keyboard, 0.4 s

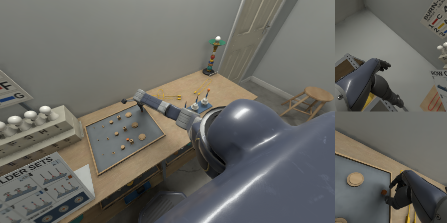R -195 659 606, 0 100 0, -25 0 97, 13, tips 15 27 124, 15 67 126, 6 43 74, -10 40 66, -22 39 60. L -583 326 -124, -75 62 -24, 64 77 -2, 96, tips 15 12 123, 21 -106 124, 4 -106 125, -13 -107 122, -28 -104 102. Base. Head -43 49. Camera 718, 0 76 65, 100 0 0

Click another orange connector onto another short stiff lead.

R> a2 f1
